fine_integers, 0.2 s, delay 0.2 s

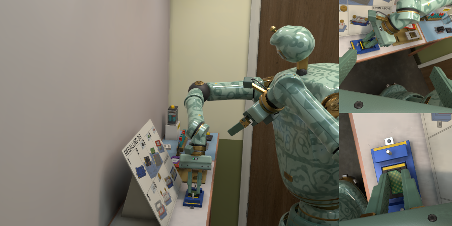R 544 36 748, 14 37 -92, 93 -37 0, 19. L 438 181 1025, 24 -76 -60, -79 -52 34, 110. Camera 911 1238 1307, -22 -95 -22, -98 22 2
54402,3647,74751,-23742,-16100,-4866,1874,43804,18070,102516,21366,-9379,7684,11000

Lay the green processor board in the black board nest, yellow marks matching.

54359,3688,74485,-23691,-16065,-4959,1613,43795,18080,102527,21364,-9386,7695,11000
